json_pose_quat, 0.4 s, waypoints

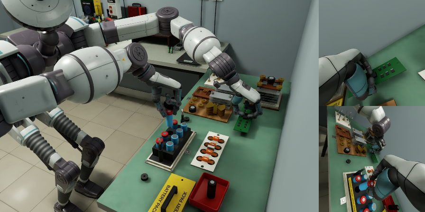R 708 9 151, 15 -15 -98, 73 69 0, 9, tips 23 37 153, 24 77 154, 9 56 78. L 955 260 29, 6 1 -100, -100 -5 -6, 3, tips 25 -41 133, 28 -72 135, 9 -56 79. Base. Camera 1040 -680 674, -40 74 -54, 89 45 -5
{"right": {"position": [0.708, 0.009, 0.151], "rotation": [0.100, 0.393, 0.913, -0.040], "gripper": 0.009, "thumb": [0.023, 0.037, 0.153], "index": [0.024, 0.077, 0.154], "middle": [0.009, 0.056, 0.078]}, "left": {"position": [0.955, 0.260, 0.029], "rotation": [0.021, -0.723, 0.690, -0.019], "gripper": 0.003, "thumb": [0.025, -0.041, 0.133], "index": [0.028, -0.072, 0.135], "middle": [0.009, -0.056, 0.079]}, "base": [0.000, 0.000, 0.000]}

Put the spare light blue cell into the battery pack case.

{"right": {"position": [0.710, 0.005, 0.115], "rotation": [0.099, 0.393, 0.913, -0.041], "gripper": 0.000, "thumb": [0.025, 0.053, 0.148], "index": [0.026, 0.061, 0.149]}, "left": {"position": [0.954, 0.260, 0.030], "rotation": [0.021, -0.721, 0.692, -0.017], "gripper": 0.000, "thumb": [0.026, -0.047, 0.131], "index": [0.029, -0.065, 0.131], "middle": [0.009, -0.055, 0.080]}, "base": [0.000, 0.000, 0.001]}
